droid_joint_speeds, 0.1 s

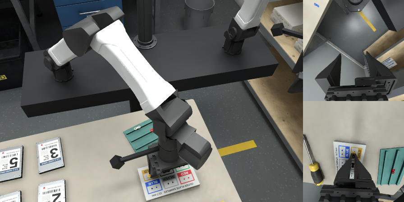R joints 35 45 76 55 93 -59, 445 -84 26, 8 -1 -100, -99 -7 -7, 8. L joints -10 8 91 80 90 42, 340 320 198, 2 1 -100, -78 62 -1, 75. Camera 713 -149 726, -58 13 -80, 22 98 1

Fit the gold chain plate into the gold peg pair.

[-0.01, -0.03, 0.02, 0.00, 0.00, 0.00, 1.00, 0.00, 0.00, 0.00, 0.00, 0.00, 0.00, 0.00]
